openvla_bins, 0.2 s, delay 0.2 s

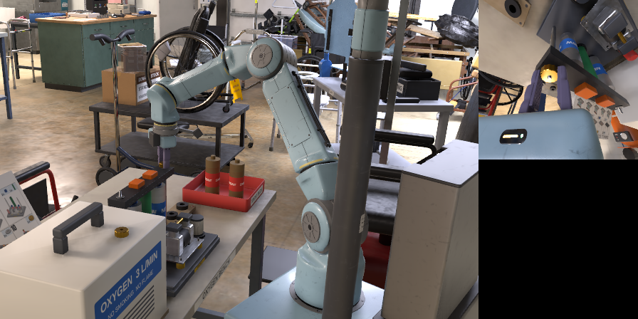R -207 11 1472, -5 95 32, 52 29 -80, 24. Base. Camera 735, 4 -95 -32

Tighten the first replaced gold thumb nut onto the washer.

124 128 128 125 207 155 0 128 128 128
